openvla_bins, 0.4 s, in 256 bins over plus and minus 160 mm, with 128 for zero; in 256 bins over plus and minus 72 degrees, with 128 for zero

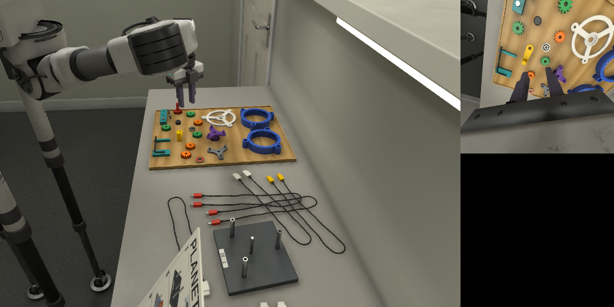R -141 -169 1073, -3 81 59, 73 -39 57, 33. Base. Camera 641, 2 -81 -59

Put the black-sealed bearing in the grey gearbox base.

134 148 171 127 147 141 77 128 128 128
